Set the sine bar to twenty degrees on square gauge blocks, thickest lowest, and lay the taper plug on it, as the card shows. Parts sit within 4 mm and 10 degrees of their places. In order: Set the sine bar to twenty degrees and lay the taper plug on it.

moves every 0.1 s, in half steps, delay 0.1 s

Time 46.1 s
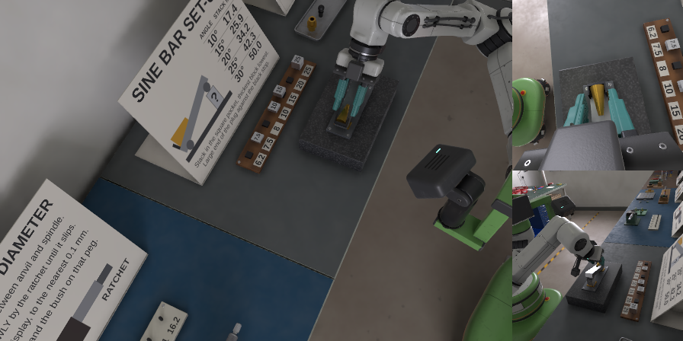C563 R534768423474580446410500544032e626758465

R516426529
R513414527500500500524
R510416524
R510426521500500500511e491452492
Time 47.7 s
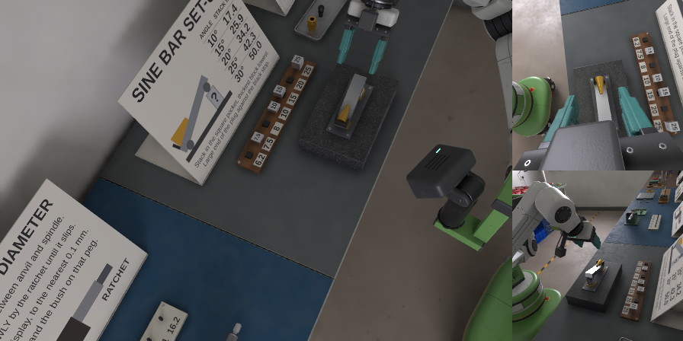C563 R539741433474580446410500544060e626741463

hold
hold
hold
hold
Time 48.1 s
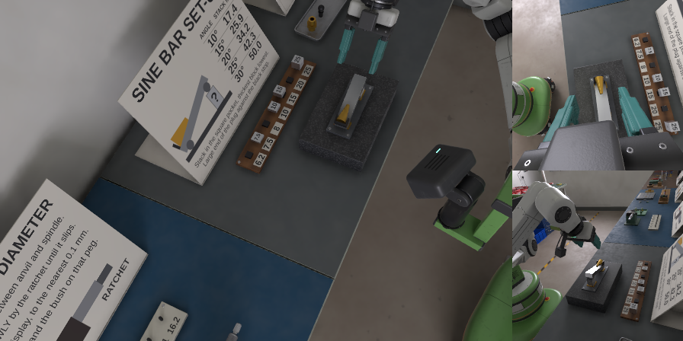C563 R539741433474580446410500544060e626741463

done
